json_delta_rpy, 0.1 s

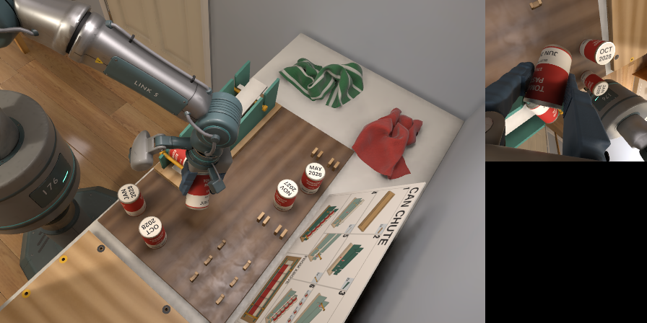R 578 36 145, -27 -16 -95, -82 -48 31, 53. Base. Camera 786 -282 885, -13 50 -86, 94 33 5

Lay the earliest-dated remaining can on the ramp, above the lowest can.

{"arm": {"position": {"x": -2.7, "y": 8.1, "z": 1.3}, "rotation": {"roll": -4.8, "pitch": -3.4, "yaw": 2.7}, "grip": 0.48}}
